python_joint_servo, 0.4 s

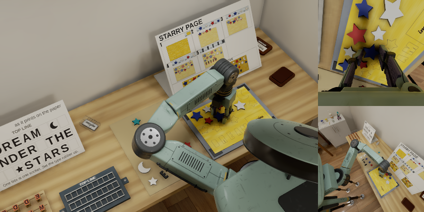R joints -44 106 79 121 71 91 -15, 601 -133 880, 0 0 -100, -90 -44 0, 42. Torso joints 585. Base. Camera -101 448 2147, 54 -25 -80, -48 -88 -5
arm.servo_j([-0.764, 1.853, 1.385, 2.109, 1.232, 1.582, -0.259])
arm.gripper.move(0.042)
torso.move(0.585)
base.move(0.000, 0.000, 0.000)

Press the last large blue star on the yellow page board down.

arm.servo_j([-0.768, 1.860, 1.357, 2.106, 1.196, 1.594, -0.261])
